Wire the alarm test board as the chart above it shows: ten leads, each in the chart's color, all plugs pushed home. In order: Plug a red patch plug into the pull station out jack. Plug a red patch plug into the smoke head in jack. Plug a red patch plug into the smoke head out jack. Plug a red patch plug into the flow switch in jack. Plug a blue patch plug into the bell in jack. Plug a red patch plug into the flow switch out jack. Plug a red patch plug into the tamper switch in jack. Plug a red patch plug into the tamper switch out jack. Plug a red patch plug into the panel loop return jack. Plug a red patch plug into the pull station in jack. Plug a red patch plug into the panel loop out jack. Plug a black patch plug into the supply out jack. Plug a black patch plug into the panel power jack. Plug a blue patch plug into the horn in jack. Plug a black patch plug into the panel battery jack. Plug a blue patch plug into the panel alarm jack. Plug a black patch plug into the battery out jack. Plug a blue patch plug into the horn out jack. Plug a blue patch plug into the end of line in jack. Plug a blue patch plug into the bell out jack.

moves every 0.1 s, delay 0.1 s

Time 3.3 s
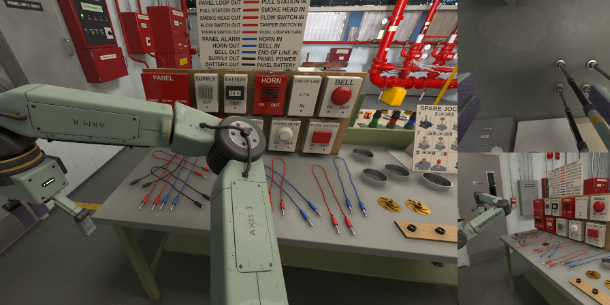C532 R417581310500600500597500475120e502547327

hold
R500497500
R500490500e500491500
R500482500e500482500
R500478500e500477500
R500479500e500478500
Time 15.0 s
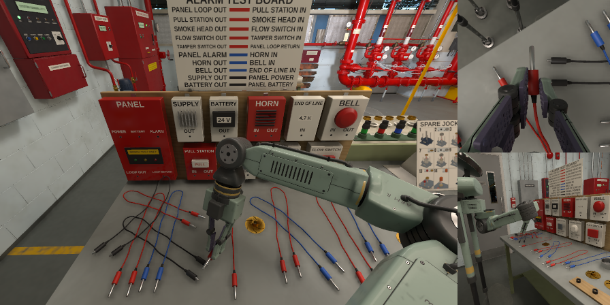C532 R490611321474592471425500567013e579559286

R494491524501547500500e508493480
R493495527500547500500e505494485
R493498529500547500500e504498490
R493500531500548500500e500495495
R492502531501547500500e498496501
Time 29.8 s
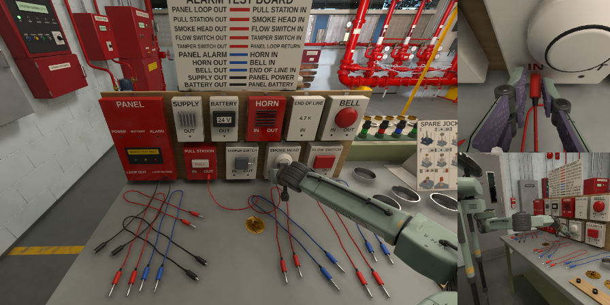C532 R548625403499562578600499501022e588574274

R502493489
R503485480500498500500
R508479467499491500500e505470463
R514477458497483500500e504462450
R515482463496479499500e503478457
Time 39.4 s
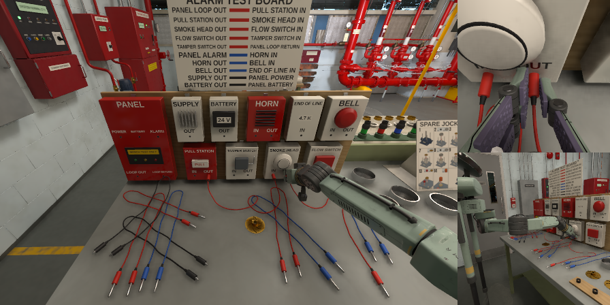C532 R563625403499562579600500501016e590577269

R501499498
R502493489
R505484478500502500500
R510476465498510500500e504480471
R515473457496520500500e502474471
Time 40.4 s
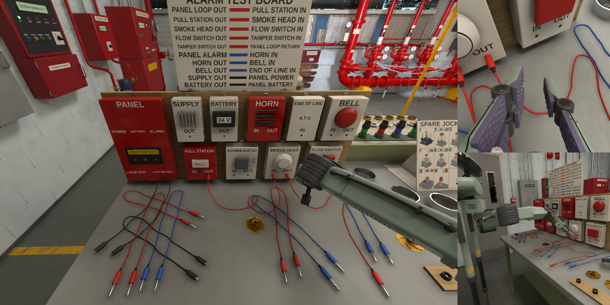C532 R575610375543569558580501439024e589559260

R528488461494547506500e489480521
R530491461495547506500e491486518
R531492460497547507500e493492514
R531494460498547507500e496497510
R532495460499547507500e499502507
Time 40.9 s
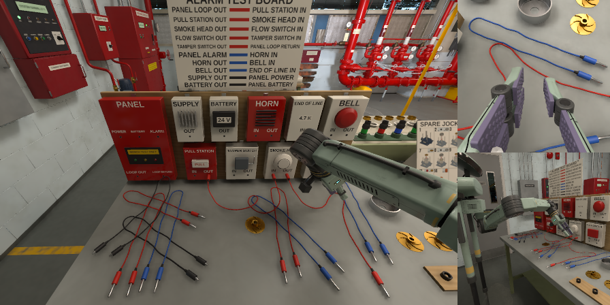C532 R590604354562578507509501400024e585553266

R531497461500547507500e500502503
R530499462501547507500e498494499
R531500463503548506500e499494496
R529502465504547505500e500495494
R528505467505547505500e501498492
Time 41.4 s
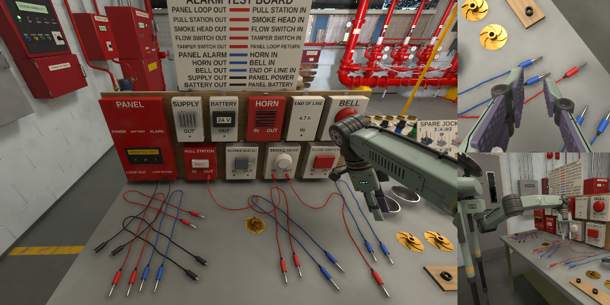C532 R604604336541585468438500422024e585552266

R526506469506547504500e503503488
R526511468507546502500e504502485
R524517470506541501500e505503482
R519521477504526500500e505506484
R512523486502512500500
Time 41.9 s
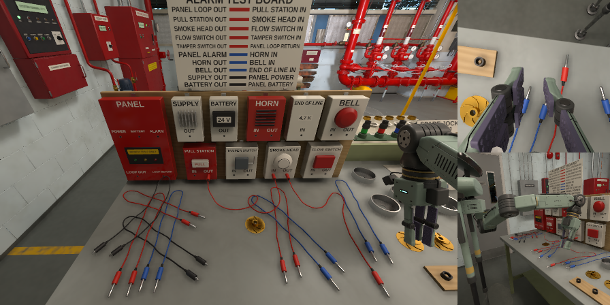C532 R618608319503591459400500492024e586553259

R505515495
hold
R500500500
hold
hold
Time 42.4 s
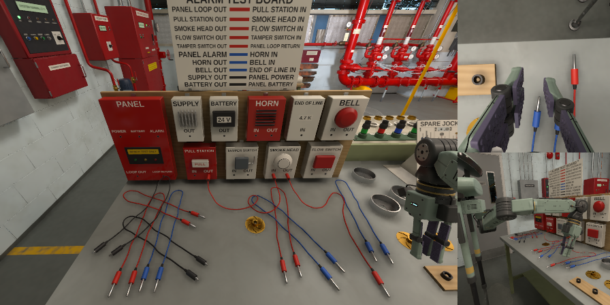C532 R621615316499592460400500503024e588555256

B498505500
B496514500
B493525500
B491532500
B491534499
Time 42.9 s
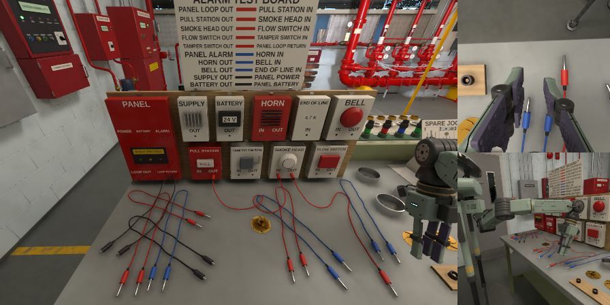C532 R621615316499592460400500503024e590555256

B492532499
B493525499
B495516500
hold
hold
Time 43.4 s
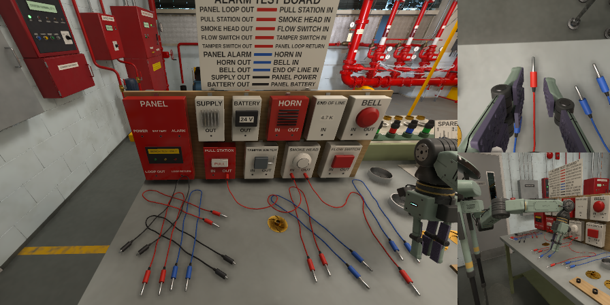C532 R621614316499592460400500503024e589555256

hold
hold
hold
hold
R500514501
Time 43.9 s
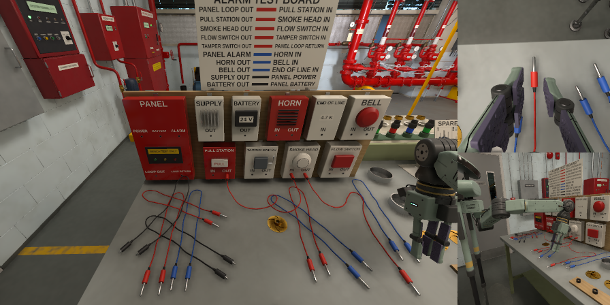C532 R621615316499592460400500503024e588555256

R499527501
R499535501
R499530500
R500519500
hold
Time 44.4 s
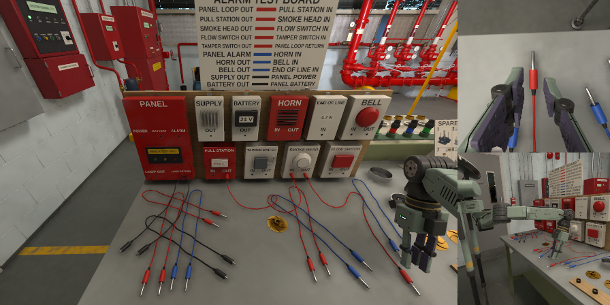C532 R621628316499592460400500503024e590562256

hold
hold
R500500500
R500501500
R500509499501499500500e500499498
R501517497501498500500e501503495
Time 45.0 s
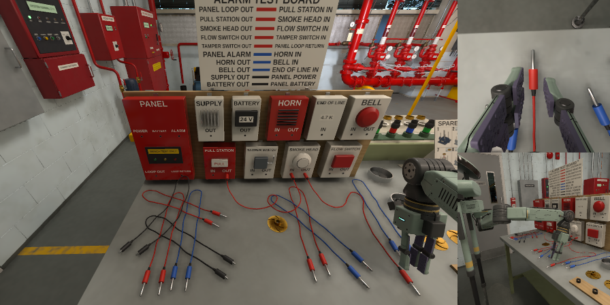C532 R621630316499592460400500502024e590563256

R501520497501498500500
R500518499
R500512500
R500507500
hold
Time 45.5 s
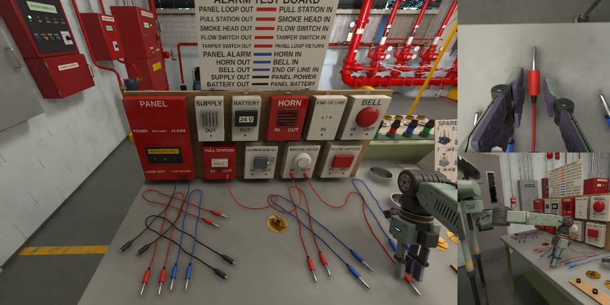C532 R621637315500592461400500501024e591566255

hold
R500503500500500501477
hold
hold
hold
hold
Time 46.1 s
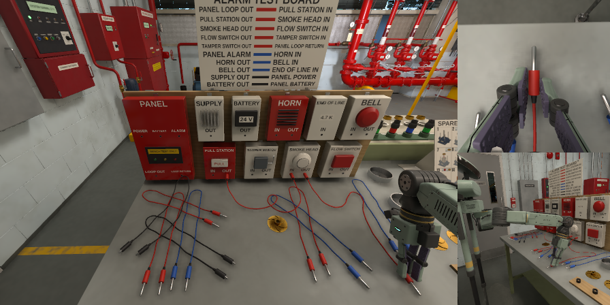C532 R621637315500592461400500501014e591566255

hold
hold
hold
R498490499
R498476498500499501500
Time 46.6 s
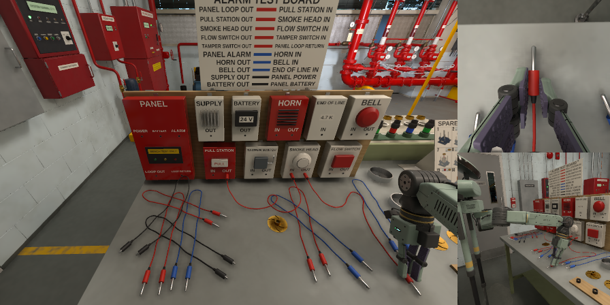C532 R621637315500592461400500501013e591565255

R499458499500492500500
R499450503500483501500e493473499
R499455510499471503500e491473502
R498467515498460504500e493480504
R497477519498454504500e495486503
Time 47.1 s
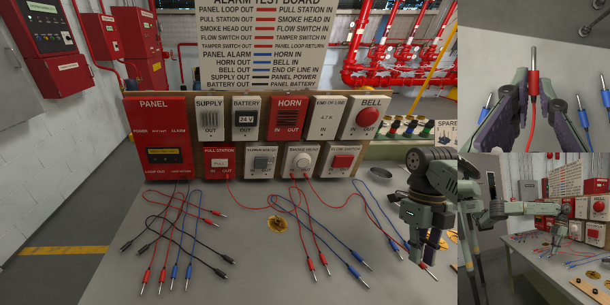C532 R620616317509592463405497469013e588554254

R497484521498454503500e496490501
R497488524498453503500e497493501
R496492526497454503500e498496501
R495494528496454502500e499498502
R495497530496453501500e500500501
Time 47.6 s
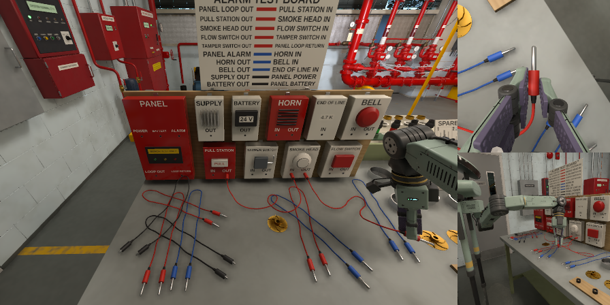C532 R619609328529592474452490413013e586551255

R494501532496453501500e501502501
R493504533496453501500e505513501
R493505535496453500500e507520501
R493507536497453499500
R493509536497454498500
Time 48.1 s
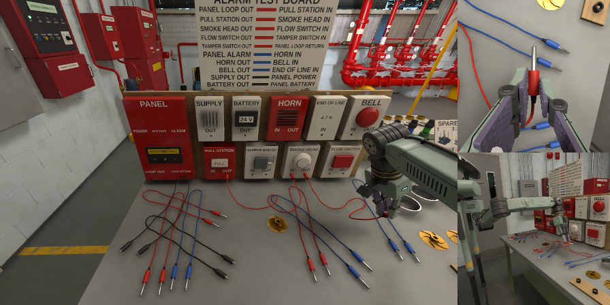C532 R616610345540591497533483407013e588555256

R492511537497454497500e504514503
R492512538497454497500e503514504
R493513539498454497500e503516507
R493515544499457497500e502520515
R493517550500463497500e500523525
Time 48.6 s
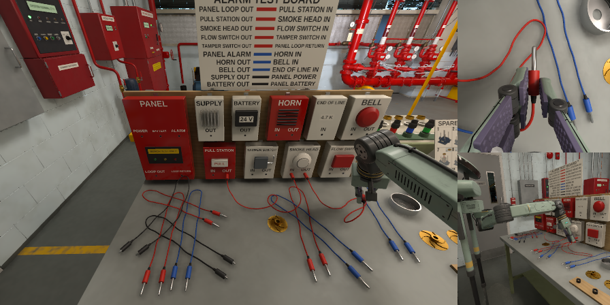C532 R612616367533590527592475470013e590565261

R494519553500474498500e495522537
R496518552500485498500e489515543
R497515543
R498509531501499499500
R500504516
